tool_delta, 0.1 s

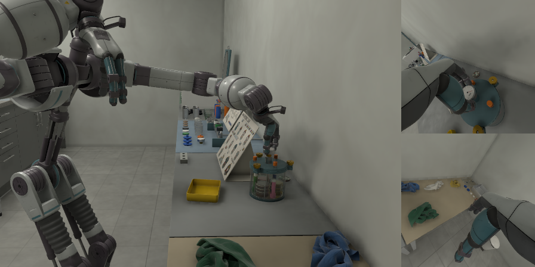R -231 118 903, 0 100 1, 51 1 -86, 119, tips 21 -14 152, 30 130 154, 6 130 155. L 293 405 1410, 1 100 0, -46 0 -89, 45, tips 21 -25 153, 34 -90 154, 9 -91 155. Base. Camera 1417, 0 24 97, 100 -1 0

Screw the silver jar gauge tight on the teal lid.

R500500500t500500500i500500500m500500500 L500500500500500506484t500491499i500505500m500505499 B500500500
